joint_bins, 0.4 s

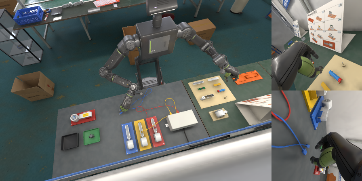R joints 15 53 -39 120 -7 -99 35, 401 -407 51, -11 -70 -70, 99 -17 1, 16, tips 15 25 124, 15 69 125, 6 43 74, -10 40 66, -22 40 59. L joints 6 52 3 119 7 -92 71, 453 493 161, 28 17 -95, -47 -83 -29, 16, tips 15 -25 124, 15 -69 125, 6 -43 74, -10 -40 66, -21 -39 60. Torso joints 433. Base. Camera 823 -314 1043, -49 6 -87, 24 97 -7

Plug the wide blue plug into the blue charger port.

116 137 131 123 128 143 137 41 128 128 128 128 128 128 128 128 128 128 128 128 128 128 128 128 128 128 128 128 128 128 42 128 128 128 128 128 128 128 128 128 128 128 128 128 128 128 128 128 128 128
